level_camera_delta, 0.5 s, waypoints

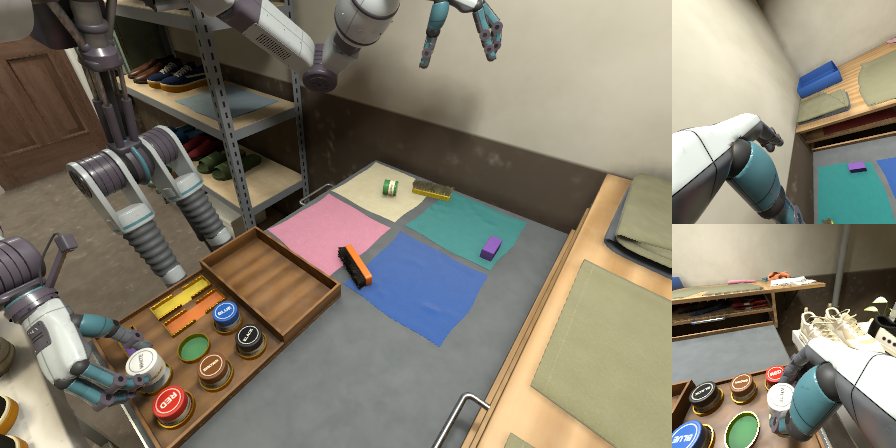R -345 531 271, 54 82 19, 32 0 -95, 42, tips 22 26 153, 30 89 154, 6 87 155. L 273 186 812, 17 98 -5, -94 18 29, 119, tips 21 14 152, 30 -130 154, 6 -130 154. Base. Camera 606, -1 64 77, 100 2 0

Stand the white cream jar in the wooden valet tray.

R496505501500500500485t501518497i499489498m500494498 L500500500 B500500500
